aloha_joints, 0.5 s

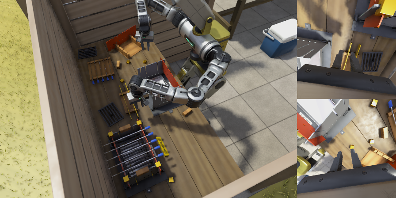R joints 119 53 -100 126 -68 90 13, 328 -177 197, 0 1 -100, 86 -51 0, 26. L joints 92 32 -84 75 -90 97 -51, 535 182 137, 0 1 -100, 100 -7 0, 23. Torso joints 327. Base. Camera 704 763 1096, -20 -52 -83, -91 42 -4
[1.605, 0.554, -1.472, 1.306, -1.578, 1.699, -0.890, 0.21, 2.085, 0.918, -1.742, 2.203, -1.179, 1.578, 0.222, 0.24, 0.327, 0.000, 0.000, 0.000]

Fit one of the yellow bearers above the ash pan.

[1.549, 0.167, -1.503, 0.889, -1.628, 1.604, -0.932, 0.21, 2.055, 1.248, -1.777, 2.087, -1.312, 1.716, 0.065, 0.24, 0.327, 0.000, 0.000, 0.000]
